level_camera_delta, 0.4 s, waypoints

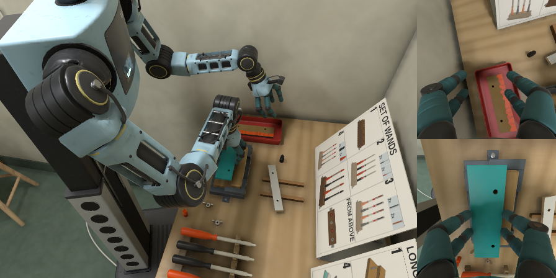R 12 754 625, 0 100 0, 97 0 -22, 49, tips 18 -32 131, 19 33 131, -19 33 131, -19 -32 131. L 190 707 814, 44 89 -10, -45 12 -88, 66, tips 19 41 131, 19 -41 131, -19 -41 131, -19 41 131. Base. Camera 837, -5 73 68, 100 7 0

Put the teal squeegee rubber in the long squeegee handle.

R468505508500501500485t500507499i500487498m500487498r500512498 L499500499500500501500i500499500m500499500r500500500 B500500500
